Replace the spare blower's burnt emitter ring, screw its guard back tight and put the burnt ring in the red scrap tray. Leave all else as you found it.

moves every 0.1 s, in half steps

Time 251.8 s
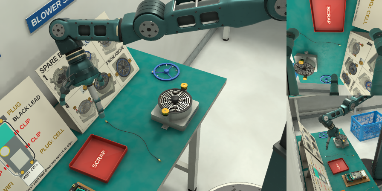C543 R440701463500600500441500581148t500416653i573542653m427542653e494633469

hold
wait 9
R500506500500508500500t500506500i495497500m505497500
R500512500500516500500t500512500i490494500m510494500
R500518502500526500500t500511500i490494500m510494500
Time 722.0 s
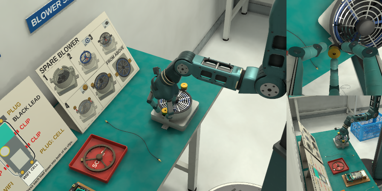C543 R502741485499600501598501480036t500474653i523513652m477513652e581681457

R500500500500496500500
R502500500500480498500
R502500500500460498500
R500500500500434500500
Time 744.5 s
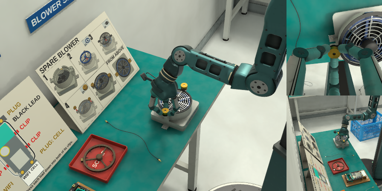C543 R501741485500600500593500538020t500482651i515509652m483510652e575681459

R500500500500566500500
R500500498502564500500
R500500498502556502500
R500500500500544502500
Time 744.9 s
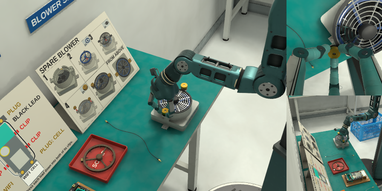C543 R502741485500600501600500493020t500482651i515509652m484509652e580681457

R498500500500528500500
hold
R498498500500502500500
hold
Rt500510495i484491491m515491492
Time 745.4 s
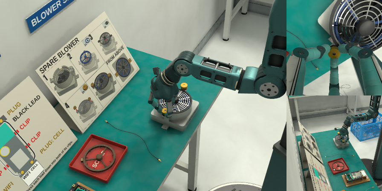C543 R502741485500600500598500480020t500482651i515509652m484510652e580681457

Rt500505498i492496497m508496497
Rt500499500i500500501m501500500
Ri501500500m499500500
Rt500498500i501501499m499501499
Rt500498500i501501499m499501499
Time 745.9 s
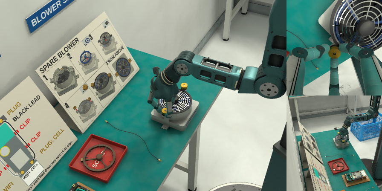C543 R501741485499600500598501480025t500480652i518510653m482511653e580681457

Rt500497500i502501499m498501499
Rt500495500i506503499m496502500
Ri505503500
Ri503502500
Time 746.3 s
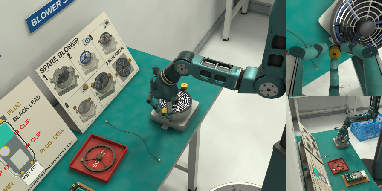C543 R501741485499600500598501480032t500476652i521512652m479512652e580681457

hold
R500502500500488500500t500499500
R500502500500470500500
R500500500500446500500
